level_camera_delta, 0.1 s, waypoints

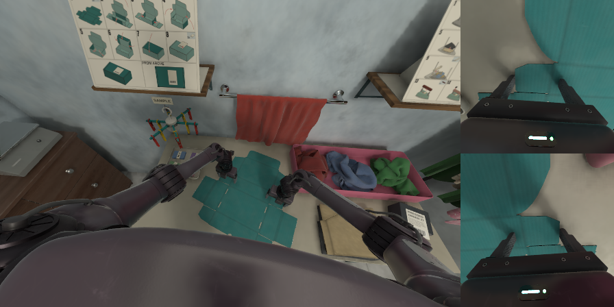R 247 834 267, -3 100 1, 89 3 -45, 92. L -19 834 402, 4 100 -2, 90 -4 -44, 91. Base. Head 10 55. Camera 848, 0 82 57, 100 0 0

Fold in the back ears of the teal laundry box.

R488499524502489502498 L484500490498489498499 B500500500 E495500
